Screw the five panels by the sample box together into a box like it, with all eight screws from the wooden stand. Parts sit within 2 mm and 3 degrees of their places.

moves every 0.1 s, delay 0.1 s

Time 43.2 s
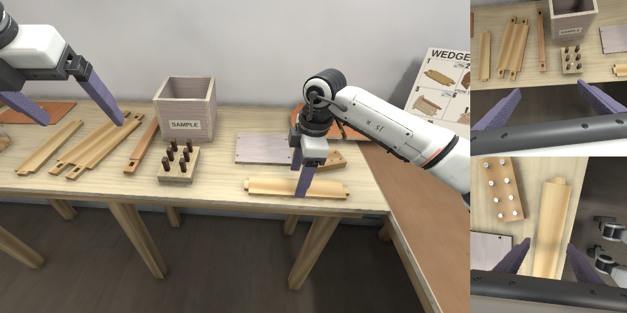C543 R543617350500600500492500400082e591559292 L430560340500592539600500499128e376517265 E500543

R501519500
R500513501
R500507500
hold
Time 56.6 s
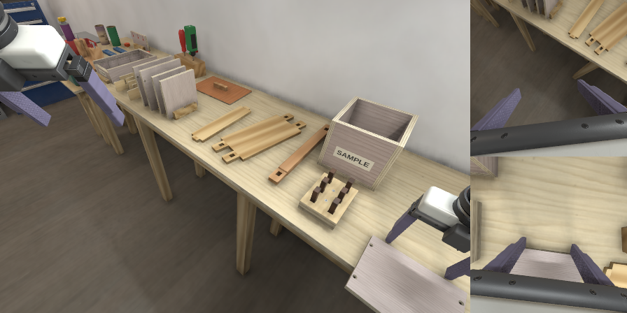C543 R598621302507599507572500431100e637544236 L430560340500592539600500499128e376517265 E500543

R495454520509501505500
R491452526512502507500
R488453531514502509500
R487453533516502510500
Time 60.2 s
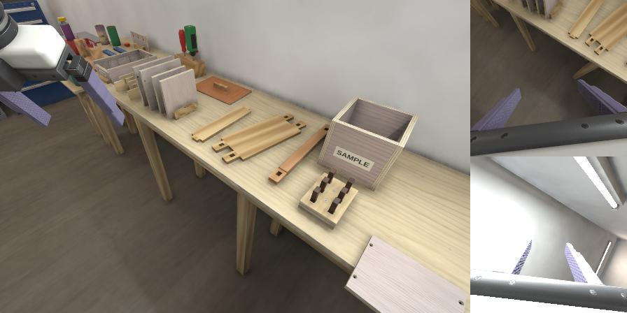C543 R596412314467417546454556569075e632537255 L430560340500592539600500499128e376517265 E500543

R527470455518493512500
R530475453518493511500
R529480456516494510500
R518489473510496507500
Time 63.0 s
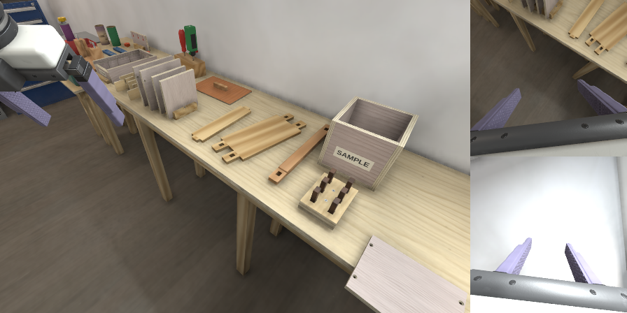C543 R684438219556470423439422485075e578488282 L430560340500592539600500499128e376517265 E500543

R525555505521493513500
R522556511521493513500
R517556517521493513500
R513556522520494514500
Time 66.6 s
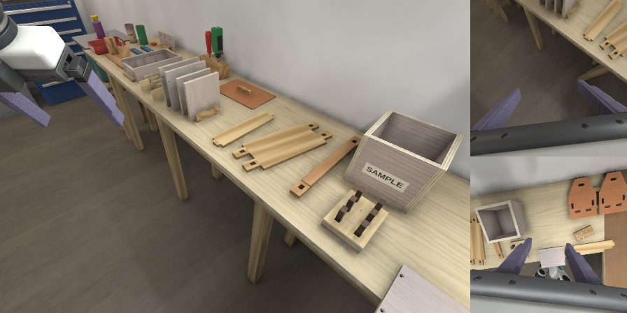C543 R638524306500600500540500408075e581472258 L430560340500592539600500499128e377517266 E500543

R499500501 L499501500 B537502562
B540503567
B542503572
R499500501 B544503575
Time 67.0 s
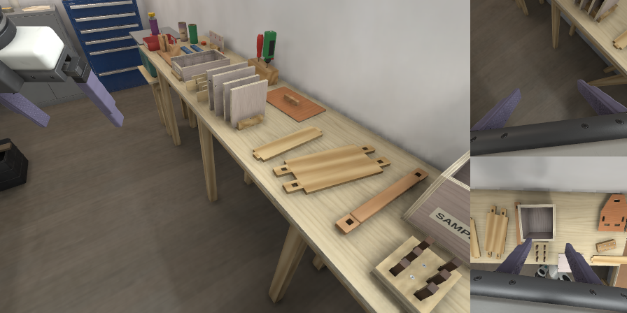C543 R638524307500600500540500408075e580472261 L430560340500592539600500499128e375517265 E500543

B546503578
B548504579
L499500500 B548504580
B547504579
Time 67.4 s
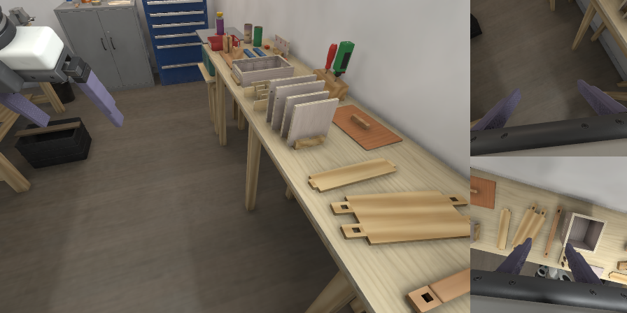C543 R638525307500600500540500408075e581472256 L430560340500592539600500499128e377517266 E500543

B546503577
B544503574
B542503571
B539502566
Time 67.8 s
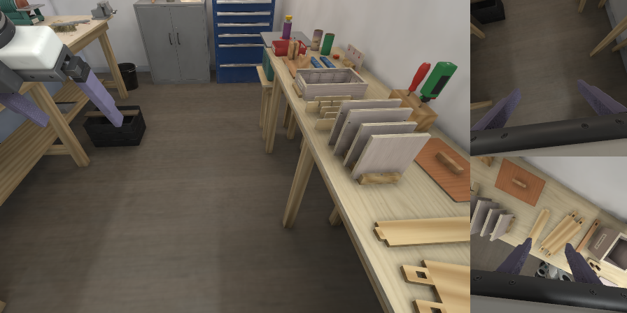C543 R638525307500600500540499408075e581472256 L430560340500592539600500499128e377517266 E500543

B535502560
B531502553
R501500498 B527501545
L500500500 B523500537
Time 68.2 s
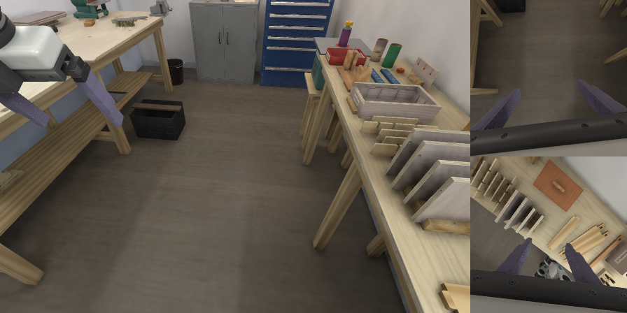C543 R638524307500600499540499408075e581472258 L430560340501592539600500499128e376517265 E500543

B518500529
L501499500 B512501521
R500499498 L501499500 B506500511
B504500503
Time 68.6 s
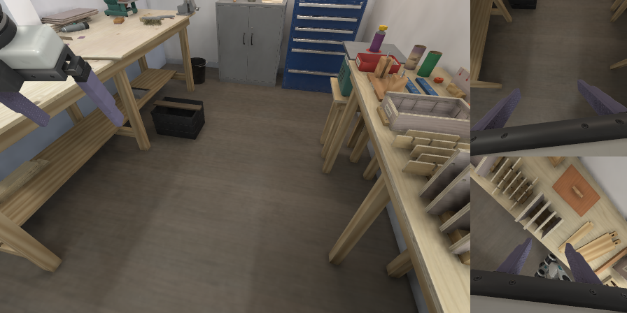C543 R638525307500600500540499408075e580472260 L430560340500592539600500499128e376517265 E500543

R502500498 B511500500
B524500500
B538500500
B549500500
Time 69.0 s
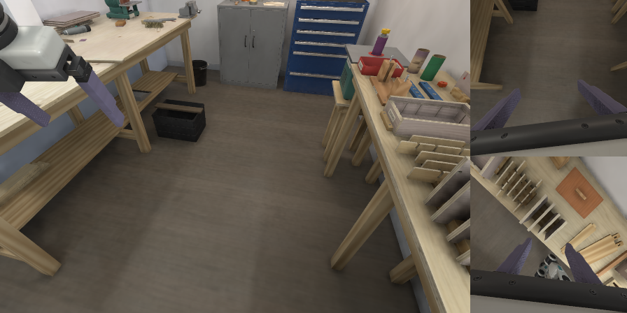C542 R638524306500600500540500408075e580472259 L430560340500592539600500499128e376517264 E500543

B557500500
B560500500
B561500501
B558500501
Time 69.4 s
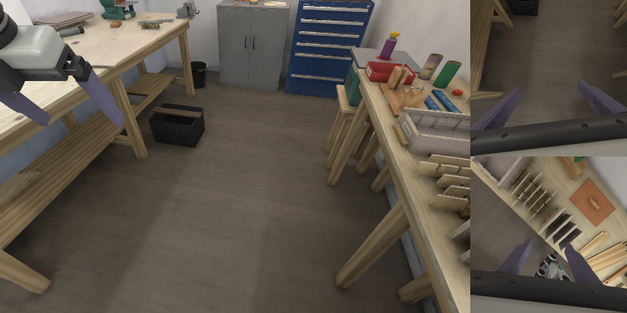C543 R638524306500600500540500408075e580472260 L430560340500592539600500499128e376517265 E500543

B552500500
L501500499 B543500500
B532500500
R500499498 B519500500
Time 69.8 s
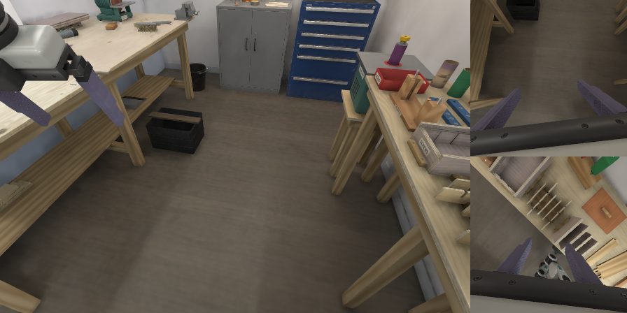C543 R638525306500600500540500408075e580472258 L430561340500592538600500499128e376517263 E500543

B507500499
B506500492
B515500481
B527499469
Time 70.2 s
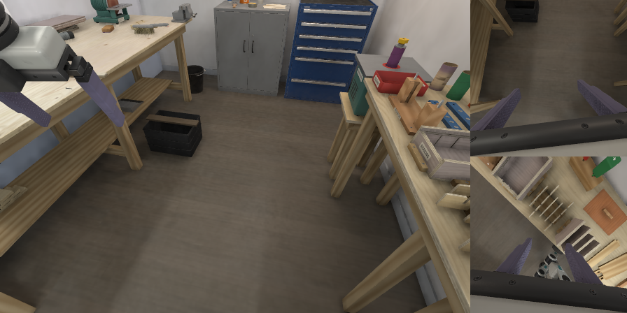C543 R638524306500600500540500408075e580472261 L430560340500592539600500499128e376517266 E500543

R501502504 L501502505 B537498458
B546498448
B553498440
R501501500 B558497433
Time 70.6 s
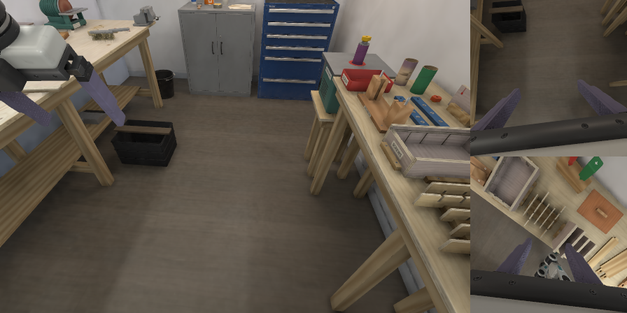C543 R638524306500600500540500408075e579472260 L430560341500592539600500499128e375517260 E500543

L501501501 B562496428
B565495425
B566495424
R501500500500501500500 B565495425
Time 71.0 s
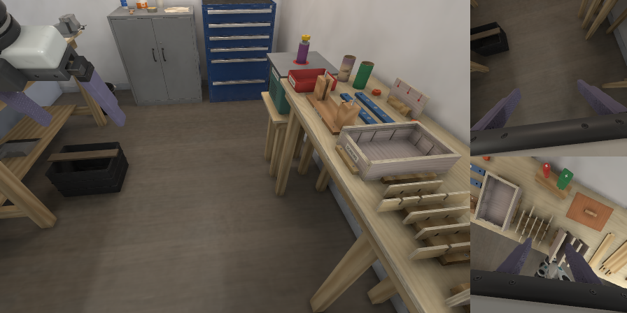C543 R638524306500600500540500408075e579472259 L431560340500592539600500499128e375517258 E500543

B563496427
R500500499 B559496432
B553497438
B546497446
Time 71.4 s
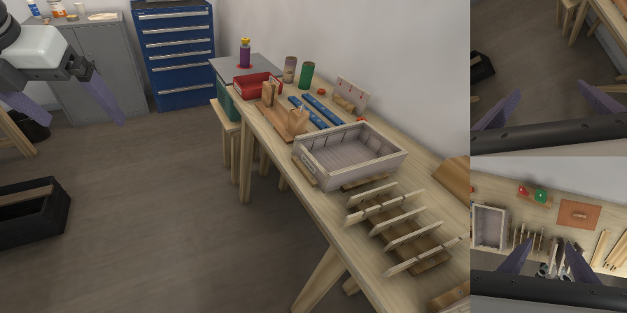C543 R638524306500600500539500408075e580472260 L431561340500592538600500499128e376517266 E500543

B538498456
R500499499 B529499466
L499499499 B519500477
R499499499 L498499498 B509500489
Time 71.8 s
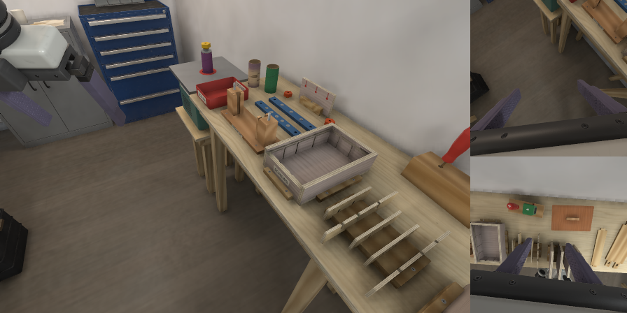C543 R638524306500600500539500408075e580472259 L431561340500592538600500499128e376517263 E500543

R498499500500499500500
hold
R500500500
hold
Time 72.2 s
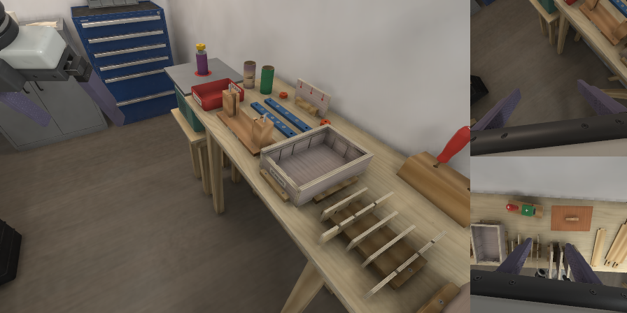C543 R638524306500600500540500408075e580472261 L430560340500592539600500499128e376517266 E500543

hold
hold
R501509507
R502518516
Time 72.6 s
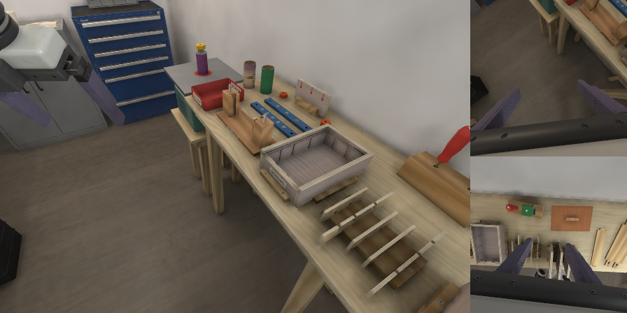C543 R638525307500600500540500408075e580472261 L430560340500592539600500499128e376517265 E500543

R503527524500501500500
R504533529
R504536531500501500500
R505536531
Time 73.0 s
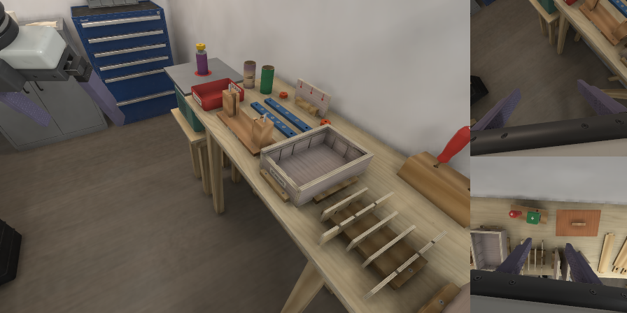C543 R640537318500600500539500408075e583477268 L430560340500592539600500499128e376517265 E500543

R505536531501501500500
R504536530501501500500
R503536525
R502534518500501500500
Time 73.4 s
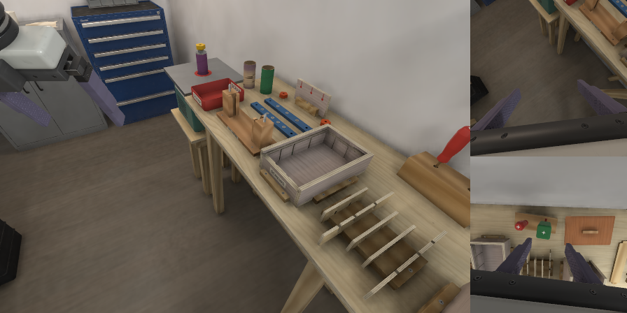C543 R642554331500600500537500407075e587488277 L430560340500592539600500499128e376517265 E500543

R502526509
R501518502501500500500
R500509500
hold
